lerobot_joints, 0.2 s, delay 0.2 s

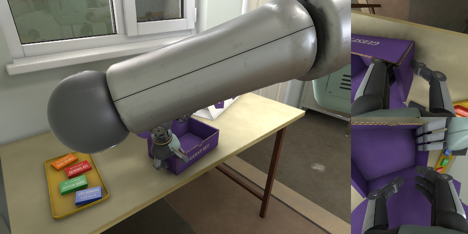R joints 84 28 -102 104 -45 -10 73, 527 42 149, 18 49 -85, 0 87 50, 25, tips 0 -22 144, 23 21 146, 0 20 146, -23 19 146. L joints 65 54 -95 109 -46 -16 36, 480 166 37, 19 -35 -92, 15 93 -32, 3, tips 0 10 142, 23 -13 145, 0 -11 145, -23 -11 144. Torso joints 766. Base. Camera 35 621 544, 59 -66 -46, -75 -66 -2
{"right_j1.pos": 84.5, "right_j2.pos": 28.2, "right_j3.pos": -102.4, "right_j4.pos": 103.5, "right_j5.pos": -44.6, "right_j6.pos": -9.7, "right_j7.pos": 72.6, "right_grip.pos": 19, "right_thumb_x.pos": 0.0, "right_thumb_y.pos": -22.1, "right_thumb_z.pos": 144.2, "right_index_x.pos": 23.0, "right_index_y.pos": 20.8, "right_index_z.pos": 146.3, "right_middle_x.pos": 0.0, "right_middle_y.pos": 20.1, "right_middle_z.pos": 146.3, "right_ring_x.pos": -23.0, "right_ring_y.pos": 19.4, "right_ring_z.pos": 146.4, "left_j1.pos": 64.7, "left_j2.pos": 54.1, "left_j3.pos": -95.2, "left_j4.pos": 108.8, "left_j5.pos": -45.5, "left_j6.pos": -16.3, "left_j7.pos": 36.4, "left_grip.pos": 3, "left_thumb_x.pos": 0.0, "left_thumb_y.pos": 9.8, "left_thumb_z.pos": 141.7, "left_index_x.pos": 23.0, "left_index_y.pos": -12.7, "left_index_z.pos": 144.9, "left_middle_x.pos": 0.0, "left_middle_y.pos": -11.1, "left_middle_z.pos": 145.3, "left_ring_x.pos": -23.0, "left_ring_y.pos": -10.7, "left_ring_z.pos": 144.5, "t1.pos": 766.1, "forward.pos": 0.0, "left.pos": 0.0, "turn_left.pos": 0.0}

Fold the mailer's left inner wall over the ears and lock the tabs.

{"right_j1.pos": 79.6, "right_j2.pos": 17.3, "right_j3.pos": -101.1, "right_j4.pos": 90.0, "right_j5.pos": -37.2, "right_j6.pos": -4.5, "right_j7.pos": 70.1, "right_grip.pos": 10, "right_thumb_x.pos": 0.0, "right_thumb_y.pos": -12.4, "right_thumb_z.pos": 142.0, "right_index_x.pos": 23.0, "right_index_y.pos": 14.4, "right_index_z.pos": 145.3, "right_middle_x.pos": 0.0, "right_middle_y.pos": 13.8, "right_middle_z.pos": 145.2, "right_ring_x.pos": -23.0, "right_ring_y.pos": 13.1, "right_ring_z.pos": 145.3, "left_j1.pos": 64.3, "left_j2.pos": 54.5, "left_j3.pos": -95.3, "left_j4.pos": 108.8, "left_j5.pos": -44.9, "left_j6.pos": -16.4, "left_j7.pos": 35.6, "left_grip.pos": 0, "left_thumb_x.pos": 0.0, "left_thumb_y.pos": -7.3, "left_thumb_z.pos": 133.2, "left_index_x.pos": 23.0, "left_index_y.pos": -5.1, "left_index_z.pos": 142.2, "left_middle_x.pos": 0.0, "left_middle_y.pos": 3.2, "left_middle_z.pos": 139.0, "left_ring_x.pos": -23.0, "left_ring_y.pos": 3.2, "left_ring_z.pos": 138.3, "t1.pos": 766.6, "forward.pos": 0.0, "left.pos": 0.1, "turn_left.pos": 0.0}
